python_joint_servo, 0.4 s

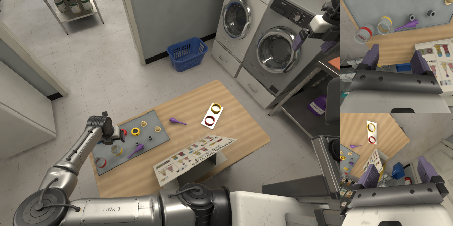R joints 129 16 -121 54 -50 98 -149, 622 -163 583, 0 0 -100, 0 -100 0, 94. L joints 42 111 -64 109 99 -67 15, 277 624 261, 0 0 -100, 26 -97 0, 77. Torso joints 552. Base. Camera 47 287 1002, 48 10 -87, 13 -99 -4
right.servo_j([2.247, 0.271, -2.105, 0.946, -0.870, 1.719, -2.593])
right.gripper.move(0.094)
left.servo_j([0.739, 1.938, -1.122, 1.907, 1.729, -1.165, 0.265])
left.gripper.move(0.077)
torso.move(0.552)
base.move(0.000, 0.000, 0.000)

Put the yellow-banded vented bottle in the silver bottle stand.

left.servo_j([0.690, 1.853, -1.263, 1.742, 1.721, -0.997, 0.273])
